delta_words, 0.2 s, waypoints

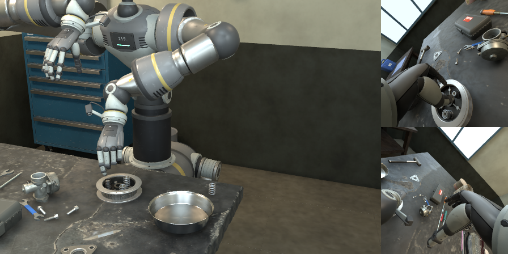R -316 223 1062, 0 100 0, -35 0 -94, 81, tips 13 -10 103, 18 89 104, 3 90 105, -11 90 102, -24 88 86. L -210 454 971, 0 100 0, 5 0 100, 15, tips 13 -20 104, 13 -59 105, 5 -37 63, -9 -34 55, -18 -32 50. Camera 521, 1 33 95, 100 -2 0

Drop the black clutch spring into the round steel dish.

R right 0 L down 4 close 1t500500500i500499500m500500500r500500500l500500500
